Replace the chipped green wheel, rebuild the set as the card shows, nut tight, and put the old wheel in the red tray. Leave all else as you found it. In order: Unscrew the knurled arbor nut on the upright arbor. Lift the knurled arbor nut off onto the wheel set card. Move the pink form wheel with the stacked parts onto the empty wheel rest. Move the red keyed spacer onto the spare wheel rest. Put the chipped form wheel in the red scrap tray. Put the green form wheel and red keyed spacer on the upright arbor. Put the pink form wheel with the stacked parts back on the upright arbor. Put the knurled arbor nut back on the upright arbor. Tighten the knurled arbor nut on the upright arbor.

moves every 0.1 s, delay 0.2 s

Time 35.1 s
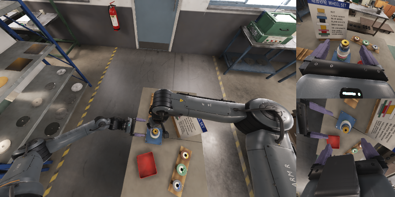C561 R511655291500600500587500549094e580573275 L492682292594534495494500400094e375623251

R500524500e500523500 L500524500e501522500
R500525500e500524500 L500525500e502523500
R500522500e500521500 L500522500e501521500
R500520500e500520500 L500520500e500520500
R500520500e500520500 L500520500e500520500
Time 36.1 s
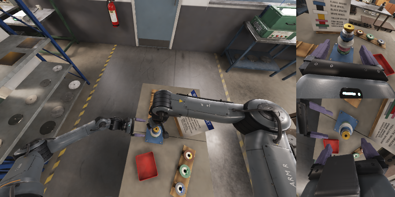C561 R511657291500600500587500549094e580574275 L492683292594534495494500400094e376624251

R500519500e500519500 L501519500e500519500
R500517500e500517500 L500516500e499518500
R500512500e500515500 L500511500e497516500
L500506500
hold
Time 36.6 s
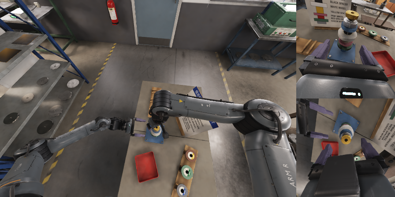C561 R511656291500600500587500549094e580573275 L492683292594534495494500400094e375624251

R500500501
hold
hold
R501505499500502500460
R502511498500505500500e499500501
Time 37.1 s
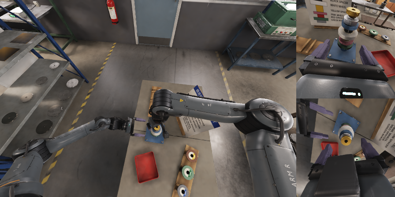C561 R511655291500600500587500549094e580572275 L492682292594534495494500400094e375623251

R502519497500507500500e500499500
R502523496500507500500e498499501
R502521497500505500500e499500500
R501514499e497500501
R500508501e499498500 L500500500
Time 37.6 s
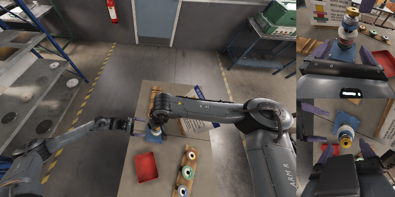C561 R512663290501600500592500540070e579571275 L492681292594534495494500400094e375622251

hold
hold
hold
R500500500500500500460
R500500500500500500460
R500500500500500500460
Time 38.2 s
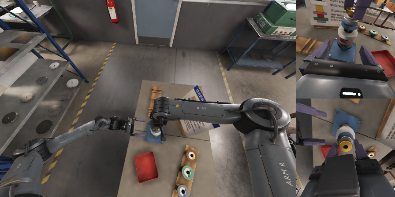C561 R512667290500600500592500539054e579572275 L492682292594534495494500400094e375623251

R500500500500500500460
R500500500500500500460
hold
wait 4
R500500500500480500500e496484502
R500500500500459500500
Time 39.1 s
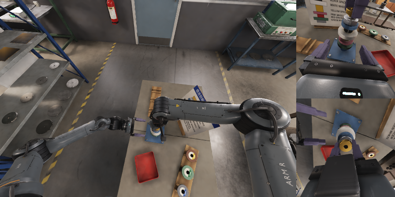C561 R512667290500600500592500539039e579572275 L492682292594534495494500400094e375623251

R500500500500448500500e494482501
R501500500500443500500
R501500500500441500500
R501500500500441500500
R501500500500440500500
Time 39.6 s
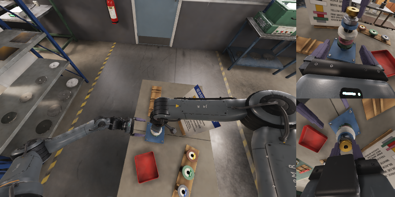C561 R512665290500600500523500597039e576561276 L492680292594534495494500400094e375622251

R501500500500441500500
R501500500500441500500
R501500500500441500500e491482500
R501500501500441500500
R500500501501441500500
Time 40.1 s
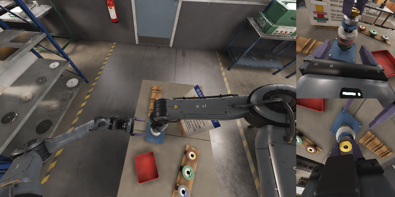C561 R512665290500600499422500562039e572554276 L492681292594534495494500400094e375622251

R500500501501441500500e489484499
R500500501500441500500
R500500501500441500500
R500500501501441501500e486483497
R500500501500441501500
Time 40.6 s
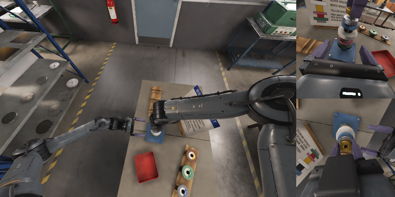C561 R512666290500600499410500457039e566547276 L492682292594534495494500400094e375623251

R500500501500441500500
R500500500500441500500e494495499
R500500500500441500500e499499500
R500500500500441500500e501500500
R500500500500442501500e501501500
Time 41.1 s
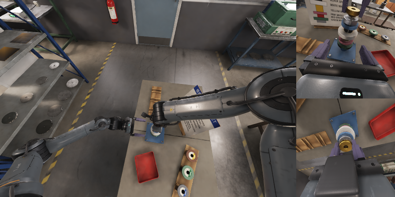C561 R512666290500600500500500400039e561541274 L492682292594534495494500400094e375622251

R499500500500446501500e508509502
R500500500500453500500e509509502
R500500500500472500500
hold
R500500500500498500500
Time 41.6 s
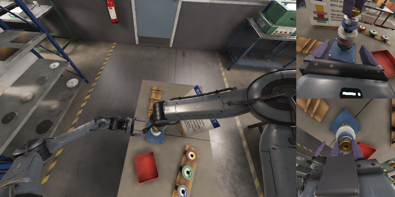C561 R512666290500600500577500436039e563543275 L492682292594534495494500400094e375622251

hold
hold
R500500500500500500511
hold
hold
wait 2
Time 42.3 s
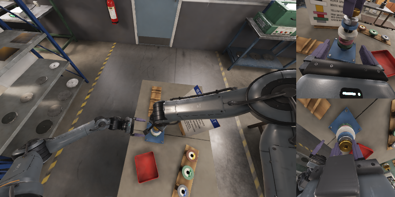C561 R512666290500600500578500437041e563543275 L492682292594534495494500400094e375622251

hold
R500500500500504500500
R500500500500520500500
R500500500500538500500
R500500500500551500500
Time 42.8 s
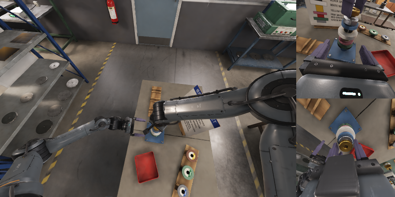C561 R512666290500600500569500428050e564544275 L492682292594534495494500400094e375622251

R500500500500557500500
R500500500500559500500
R500500500500559500500e510514501
R500500500500559500500
R499500500500558500500
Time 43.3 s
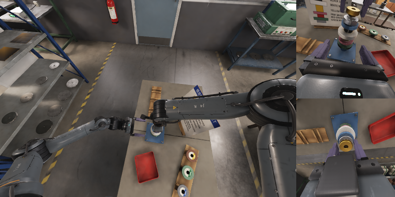C561 R512666290500600500471500404050e571552276 L492682292594534495494500400094e375622251

R500500500500559500500
R500500500500559500500
R500500500500559500500e505513500
R500501500500559500500
R500501500500559499500
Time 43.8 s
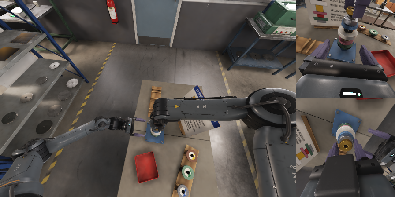C561 R512666290499600500401499484050e576561276 L492682292594534495494500400094e375623251

R500500499499559500500
R500500500500559500500e505513499
R501500500500559499500e501505500
R500500500500559500500e499499500 Le499502499
R499500500500558500500e500501500
